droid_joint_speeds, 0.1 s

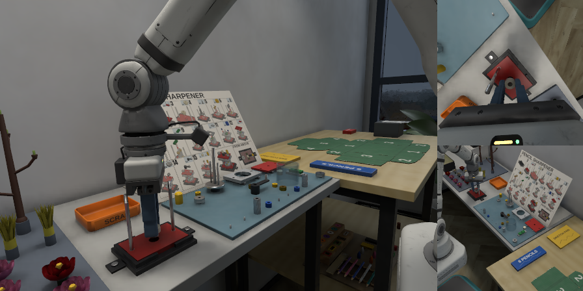R joints -25 25 111 0 43 -19, 508 206 43, 1 1 -100, -69 72 0, 21. Torso joints 390. Camera 184 458 245, 57 -80 -19, -82 -58 -5

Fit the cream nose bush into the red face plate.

[-0.02, 0.03, 0.03, 0.00, -0.06, 0.02, 1.00, 0.000]
